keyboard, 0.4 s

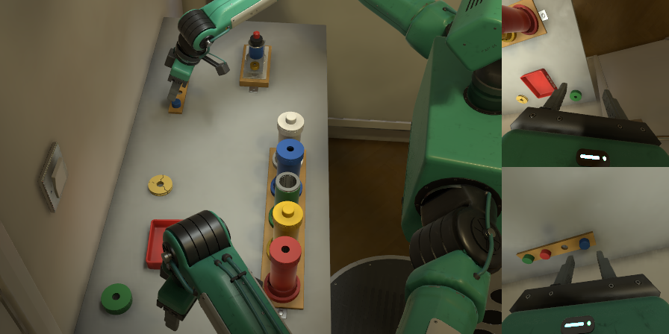R -187 1021 1131, -34 94 7, -20 0 -98, 44. L -99 874 454, -15 99 8, -48 0 -88, 71. Camera 1085, 1 76 65, 100 -1 0

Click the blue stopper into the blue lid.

R> f10 s1
